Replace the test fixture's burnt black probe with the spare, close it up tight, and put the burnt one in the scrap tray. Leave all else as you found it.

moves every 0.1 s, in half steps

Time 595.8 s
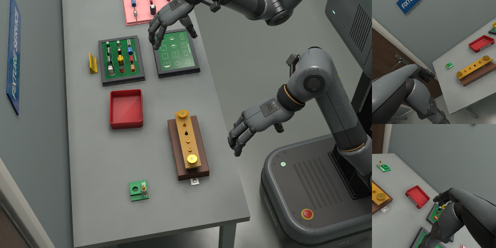C554 R482763521500600499404500472096t517487622i529606624m506607625r482607621e562774563 L533747423499600500596501528096t517513622i529394623m506393625r482393621e609769409

hold
Lm500502500
Lm500519499r501511501
Lm500544486r504542495
Li500501500m500555464r505563468
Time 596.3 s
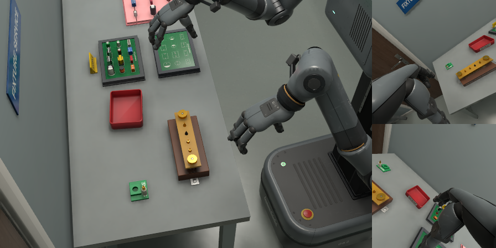C554 R482763521500600499404500472096t517487622i529606624m506607625r482607621e562774563 L533747423499600500596501528085t517513622i529394624m506428617r485424620e609769409

Lm500540458r503550450
Lm500517470r501523458
hold
Lm500502494r500501493
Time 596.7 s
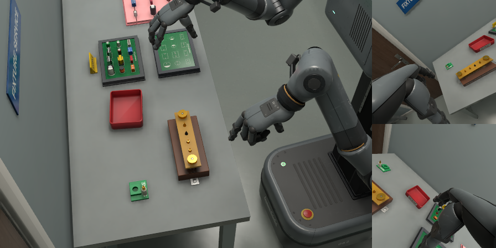C554 R482763521500600499404500472096t517487622i529606624m506607625r482607621e562774563 L533747423499600500596501528071t517513622i529395624m506456579r487461571e609769409

Lm500501495r500499495
Rm500498500
Rm500481499r501490501
Rm500456486r504458495
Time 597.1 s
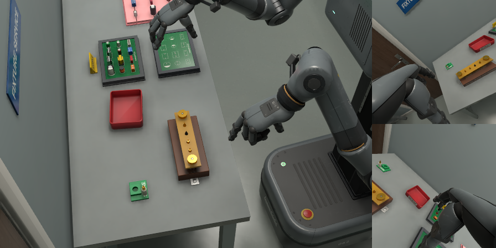C554 R482763521500600499404500472096t517487622i529606624m506594624r483599622e562774563 L533747423499600500596501528070t517513622i529395624m506457575r487460567e609769409

Ri500499500m500445464r505437468
Rm500460458r503450449
Rm500483470r501478455
hold
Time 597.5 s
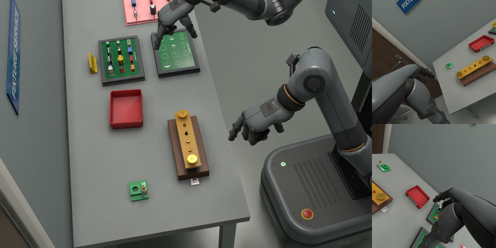C554 R482763521500600499404500472071t517487622i529605624m506544581r487540571e562774563 L533747423499600500596501528070t517513622i529395624m506457575r487460567e609769409

Rm500498494r500500492
Ri500499501m500499495 Li500501501
R500502494t500506502i499489502 L492506504500504500500t500494502i499511502
R501504484t500511502i498484502 L478516507500512500500t500489502i498517502
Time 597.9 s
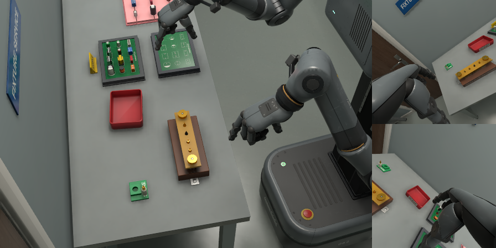C554 R482763520500600499404500472064t517490623i528598625m506543575r487540567e562774563 L532748424499600500597501525064t517510623i528402625m506457575r487460567e609769409

R504510470t500512501i499487500 L465526511500520500500t500488501i499513500
R507514456499500502500t500512500i499491499 L452532515501526503500t500488500i499509499
R506516445t500510500i499490500 L448536516501528503500t500490500i499510500
R507518441t500512500i500495500 L447538518501530503500t500488500i500505500
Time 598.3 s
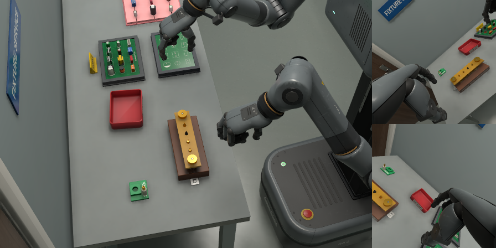C554 R483766510499600499404499473041t517505624i527583625m506543575r487540567e562774559 L521755427499600500600501507041t517495624i527417625m506457575r487460567e609770410

R508520439499500502500t500511500i500495500 L447538518501530503500t500489500i500505500
R508518439t500499500i500499500 L447538518501530503500t500496500i500506500r500500499
R508520439499498502500t501513499i499483498m500500498r500500498e492496491 L447538518501530503500t501478497i498525495m500500498r500500497
R506524439t500499500i500497500m500501500r500501500e484492503 L447538518501530503500t500499500i500501500m500499500r500500499
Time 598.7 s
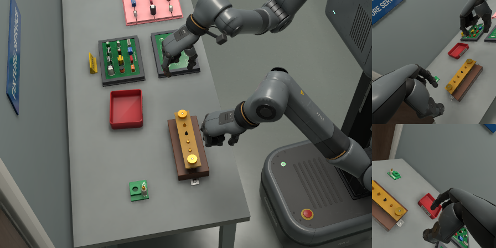C554 R484771496498600499404498472026t517516624i526573624m506543574r487540566e561774555 L510763431498600501599502484016t517478623i525434623m506457574r487460565e606769410

R507528443499500502500t500502500m500500501r500500501e489494496 L449542519501528503500t500498500i500501500
R506528445m500500501r500500501 L452544517501528503500t499508501i501488502m500500501r500500502
R507534448499500502500 L454546516501530503500r500500501
R507540449e494496500 L457548515501530503500
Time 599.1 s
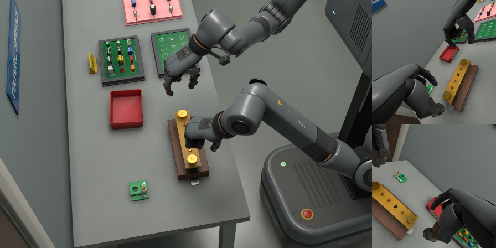C554 R486778484497600499404497472030t517514624i526578625m506544575r487540567e560773553 L499773434498600502593503463028t517484624i526422625m506456575r487460567e601767410

R506544458499500502500e490494511 L462554512501530503500
R503546472 L468558512501530503500
R502544482 L478554509499526502500
R503534491499498502500 L489544502499520502500
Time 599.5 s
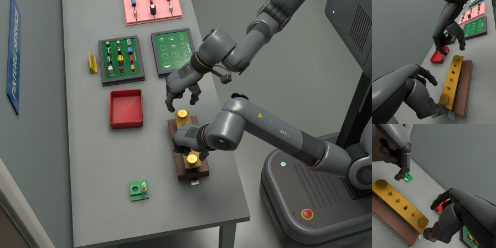C554 R486787478496600499404496472030t517514624i526578625m506544575r487540567e560773554 L493785437497600502583504444029t517485624i526422625m506456575r487460567e597766411

R501518496 L497530501501512503500
hold
L500502500
R501500503
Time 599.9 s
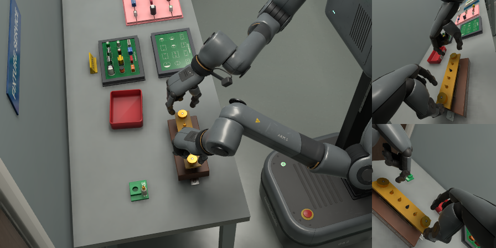C554 R486788478495600499404495471030t517514624i526578625m506544575r487540567e561774554 L493788437497600503581505442029t517485624i526422625m506456575r487460567e598766411

Rt500502500i500499500 Lt500497500i500501500
R500506500t500506500i500495500 L500504500t500493500i499505500
R498516499 L500514500500502500500
R498522499t500505500i500495500 L500524500t500495500i499506500
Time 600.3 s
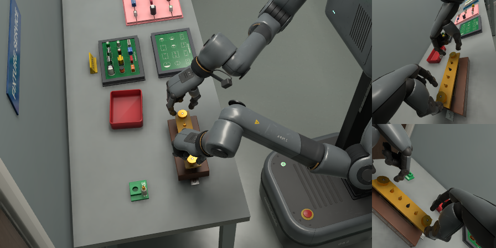C554 R486790478495600499404495471023t517519624i526574625m506544575r487540567e561774555 L493789436496600503581505441022t517480624i526426625m506456575r487460567e598766411

R498524499t500505500i500495500 L498526499t500495500i499506500
R499522502t500505500i500495500 L498522499t500495500i499506500
R500518500t500505500i500495500 L499516502t500495500i499506500
R500512500t500505500i500495500 L501510503t500498500i499506500
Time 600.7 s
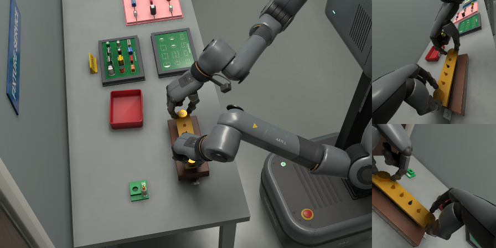C554 R486795478496600499404495471015t517524624i525568625m506544575r487540567e562774555 L492794436497600503581505441014t516475624i525433625m506456575r487460567e598767412

Rt500505500i500495500 L502506501t500500499i499506500
Rt500500499i500497500 Lt501491498i499509498
Rt501515495i499486495m500500498r500500498 L500502500t503476492i498522491m500500497r500500497
Rt503529489i498473488m500500497r500500497 Lt504464486i497533483
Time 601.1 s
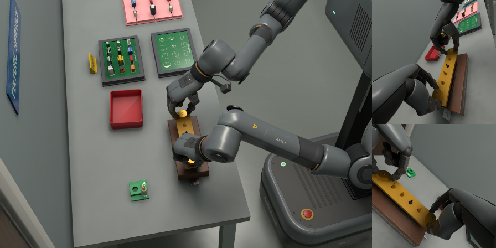C554 R486796478496600499404495471010t517527623i525564625m506544574r487540566e563775555 L492794437497600503581505441010t515473623i525436625m506456573r487460565e599767412

Rt504538484i497465482m500500497r500500497 Lt505470489i498527487m500500497r500500497
Rt505536484m500500497r500500497 Lt507474491i498525488m500500497r500500497
Rt507536484i497466482m500500497r500500497 Lt510472489i498528486m500500497r500500497
Rm500500497r500500497 Lt510468487i497532483m500500497r500500497
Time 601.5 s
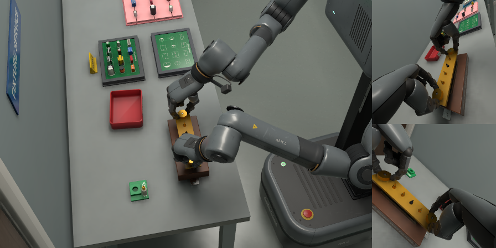C554 R486796478496600499404495471008t513529623i525563624m506544570r487540562e563775555 L492795436496600503581505441007t512471622i525437625m506456570r487460562e599767412

Rm500500497r500500497 Lt510466485i497535481m500500497r500500497
R497498503500490500500 L502500501498490499500t511466485m500500497
R497498503500474500500t510535485m500500497r500501497 L502500501498474499500m500500497r500499498
R497498503500464500500 L502498501500464500500m500500497r500499498
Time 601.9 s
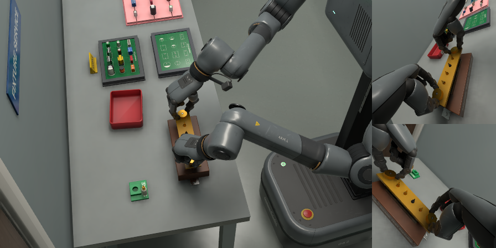C554 R486796478496600499407496463008t512529623i525563624m506544567r487541559e562774557 L492795436496600502586504448007t512470622i525437625m506456566r487460559e600768413

R497500503500462500500t511536485m500500497 L502498501500460500500
R497500501500462500500t511536484m500501498r500501499 L502500501500460500500
R497500501501460498500 L502500501500460500500t513466485m500499499r500499499
R497500501501460498500 L502500501498460499500
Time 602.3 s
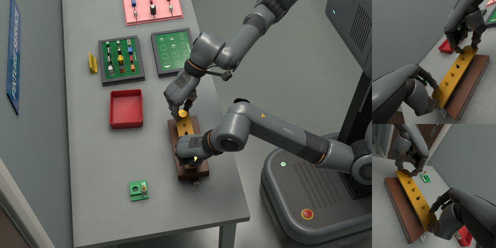C554 R486795478496600498421496438009t513529623i525563624m506545564r487542557e559772563 L493795436496600502597505475006t511469622i525437625m506456564r487459557e603772418

R497500501498460499500 L502500501498460499500
R497500501498460499500 L501500503500460500500
R497502501500460500500 L501500503500460500500
R497502501500470500500t511536484i497465481r500501499 L501500503498472499500
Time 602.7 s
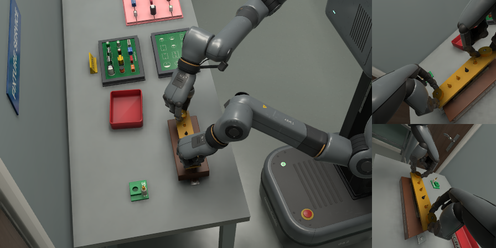C554 R486795477497600496445495417009t514529623i525563624m506545564r487542557e554768567 L493795436496600500600504507007t512470622i525437625m506455563r487458556e604775424

L501500504498486499500
L499500504500496500500t513466485r500499500
hold
Rt511535485i498467483 Lt513467486i497534482
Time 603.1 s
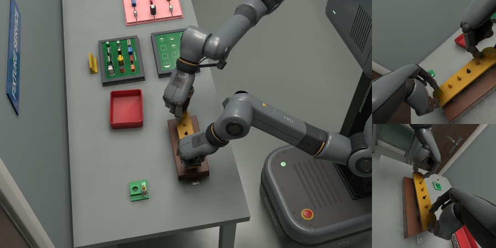C554 R486795477497600496448495415009t514529623i525563624m506545564r486543556e553767568 L493795435496600500599504511008t513470623i525437625m506455563r486457556e604775425

R499502502500498500500t505518495i498483494 Lt506483495i498517493
Rt499500500i500499500 L499500504500498500500t499500500i500501500r500501500
Rt499499500i500501500 Lt499501500i500499500
Rt500499500i500501500 L499500502500502500500t500501500i500499500
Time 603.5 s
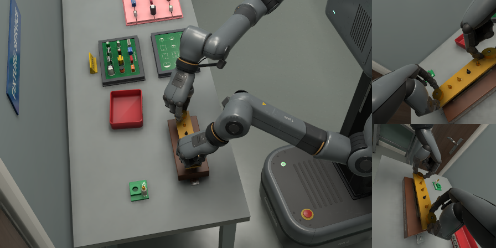C554 R486795477497600496448495415012t514527623i525566625m506545564r486543556e553767568 L493794436496600500599504511011t512473623i525435625m506455563r486458556e604775426

Rt500498500i500501500 Lt500501500i500498500
R500500500t500497500i500502500 Lt500502500i500497500
Rt502491500i501508500m500499504r500498504 Lt503508500i501492500m500501505r500501504
Rt502493500i501509499m500500506r500499505 Lt505509500i501494500m500502507r500501505
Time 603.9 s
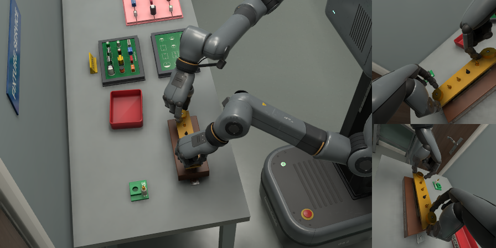C554 R485795478497600496448495415020t515521623i526571625m506544566r487542558e553767568 L493794436496600500599504510019t513478623i526429625m506456566r487459559e604775425

R493498514t502496500i501508499m500500506r500499505 L511498512t504505500m500501507r500501505
R481498538i500502500m500500506r500499506 L525496525i500499500m500500506r500501506
R490496535i500498500m500499505r500499505 L526496515m500499504r500501505
R516496510i500497501r500499504 L518496485t501499501m500499503
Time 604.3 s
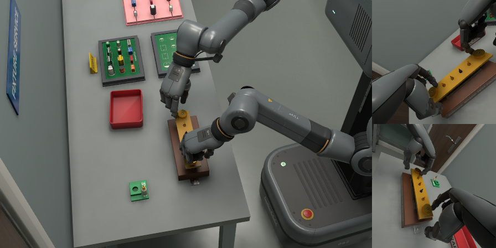C554 R483795483497600496448495415025t516519623i526577625m506543574r487541565e553766572 L497794439495600500599505510024t516481623i526425625m506456573r487460565e607777426

R539500492m500500502 L517500462
R556502490501500498500i499494500 L528500450m500500501r500500501
R555500500i499488499 L539500460i499509499
R538498517i499484498 L541498486i499513499
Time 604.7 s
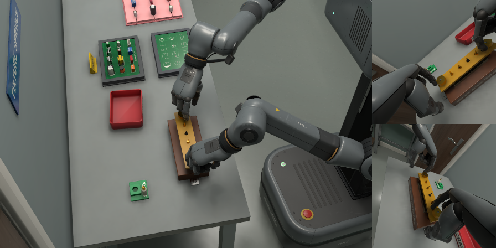C554 R493795482497600496448495415024t516519623i526575625m506544575r487540566e558769573 L503794430495600500599505511023t517481624i526425625m506456575r487460567e612777423

R506498527i499487498 L521496518i499510499
R475502525i500498500 L498500535i500501500
R455504514i500503501 L482504540i500497500
R449502502i501507501 L472502539
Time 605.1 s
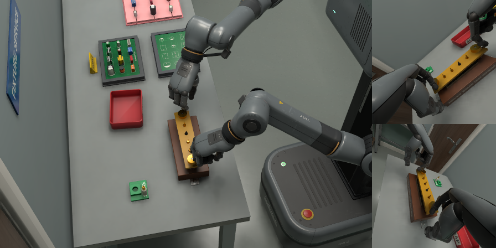C554 R488794487497600496448495415017t516519623i525562623m506544575r487540566e557768576 L503793438495600500599505510018t517480624i525435623m506456575r487460567e613778425

R455502491i501512502 L465502528i501490502
R469504481i501515502 L463502510i501488502
R496504473i501514502 L477502486i501491502
R524498474i500505501 L498500468i500498500
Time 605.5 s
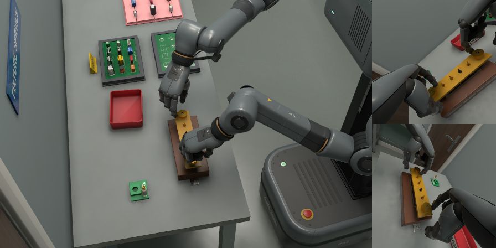C554 R483795484498600496448496415024t516519623i526576625m506544575r487540566e553766572 L497794440496600500599504510024t517480624i526424625m506456575r487460567e607777427

R543496485i500498500 L518498460i500502500
R553498495i499494499 L529498457i500505499
R549500506i499488499 L534498467i499511499
R533500520i499486499 L536498487i499515499
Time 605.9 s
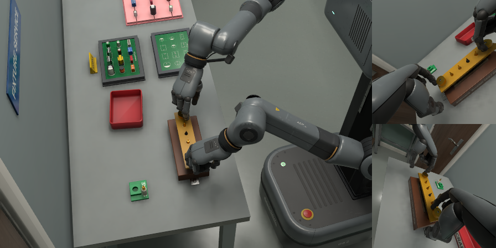C554 R493795482498600496448496415024t516519623i526576625m506544575r487540566e558769573 L502794431496600500599504511024t517480624i526424625m506456575r487460567e612777423

R506500525i499488499 L523498514i499512499
R477500524i500497500 L501498534i500503500
R455502514i500502500 L484502541i500498500
R446502505i501506501 L471502541i501495501
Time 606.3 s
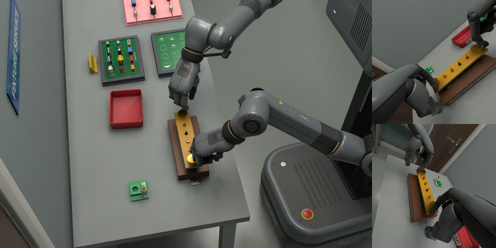C554 R489794486497600496448495415018t516519623i525563623m506544575r487540566e557767576 L503793436495600500599505510018t517480624i525435624m506456575r487460567e613778425

R452502492i501512502 L466504531i501490502
R469504481i501515502 L465504509i501488502
R496504473i501513501 L479502487i501491501
R524498474i500504500 L498498468i500499500
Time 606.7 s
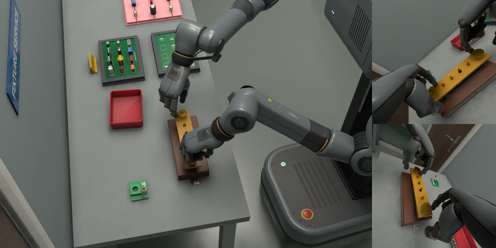C554 R483795483498600496448496415025t516519623i526577625m506544575r487540566e553766572 L497794439496600500599504510024t517480624i526424625m506456575r487460567e607777427

R545496486i500498500 L516496459i500502500
R554498497i499494500 L529498457i500505499
R548500508i499488500 L536500468i499511499
R531500519i499486499 L535500489i499514499
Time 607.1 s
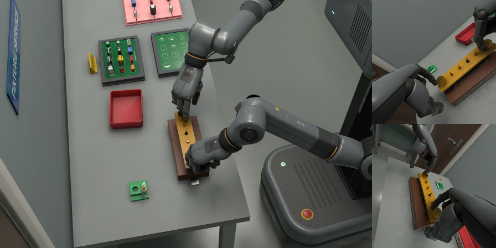C554 R493795482498600496448495415024t516519623i526576625m506544575r487540566e557768574 L502794431495600500599505511024t517480624i526424625m506456575r487460567e612777424

R504500525i499488499 L523498514i499512499
R475500523i500498500 L502498532i500503500
R457502515i500502500 L484502541i500498500
R446502505i501507501 L471502541i501495501
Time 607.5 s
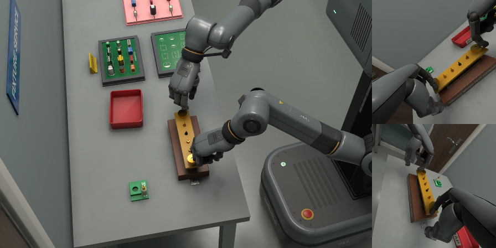C554 R488794487497600496448495415017t516519623i525562623m506544575r487540566e557767576 L503793438495600500599505510018t517480624i525436623m506456575r487460567e613778426

R452502492i501512502 L466504531i501491501
R469504481i501515502 L465504511i501488502
R496504473i501513501 L479502487i501491501
R523498476i500504500 L498498468i500498500
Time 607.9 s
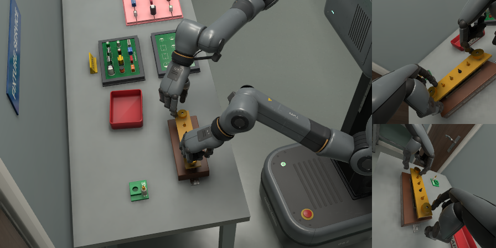C554 R483795483498600496448496415025t516519623i526577625m506544575r487540566e553766572 L497794439496600500599504510024t517480624i526424625m506456575r487460567e607777427

R543496485i500498500 L517496457i500502500
R554498495i499494500 L529498457i500505500
R548500508i499489500 L534500467i499511499
R531500519i499486499 L535500489i499514499
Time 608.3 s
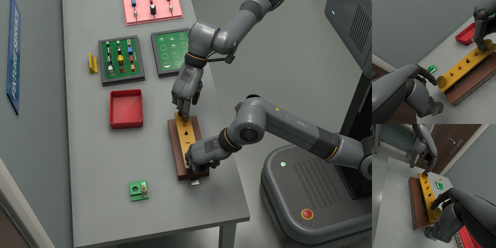C554 R492795482498600496448495415026t516519623i527580626m506544575r487540566e557768574 L501794431496600500599504511025t517480624i526421626m506456575r487460567e612777424

R504500525i499488499 L523498514i499512498
R477500524i500497499 L502498532i500503500
R456502517i500502500 L484502541i500498500
R446500505i501506501 L471502541i501495501
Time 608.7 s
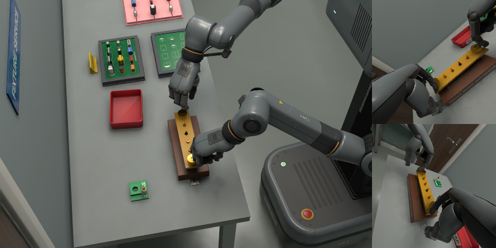C554 R489794486497600496448495415018t516519623i525563623m506544575r487540566e557767576 L503793436495600500599505510018t517480624i525435624m506456575r487460567e612778426

R452502492i501512502 L466504533i501490502
R469504481i501514503 L465504511i501488502
R496504475i501514502 L479502487i501491501
R524498474i500505500 L499498466i500499500
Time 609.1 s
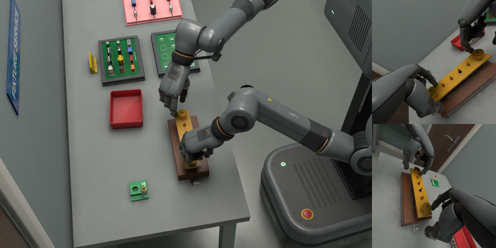C554 R483795484498600496448496415024t516519623i526576625m506544575r487540566e553766573 L497794440496600500599504510023t517480624i526424625m506456575r487460567e607777427

R544496483i500498500 L517496457i500502500
R554498495i499494499 L529498457i500506500
R548500508i499489499 L534500469i499511499
R531500519i499487499 L535500489i499514499
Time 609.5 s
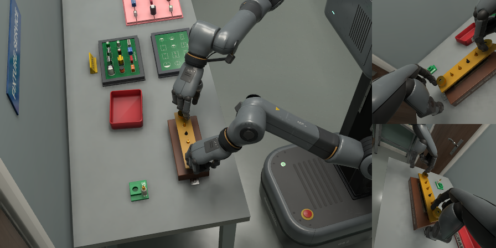C554 R492794482498600496448495415026t516519623i526579625m506544575r487540566e557768574 L501794431496600500599504511025t517480624i526421626m506456575r487460567e612777424

R504500527i499489499 L523498514i499511498
R477502524i500498500 L502498532i500503500
R457502515i500502500 L484502541i500498500
R446500505i501506501 L473502542i501494501
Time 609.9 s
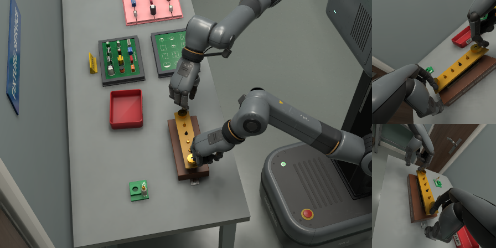C554 R488794487497600496448495415018t516519623i525563623m506544575r487540566e557767576 L503793438495600500599505510018t517480624i525436623m506456575r487460567e612778426

R450502491i501512502 L466504533i501490502
R467504480i501515503 L465504511i501488502
R486504480i501514502 L475502498i501491501
Ri500505500 Li500499500
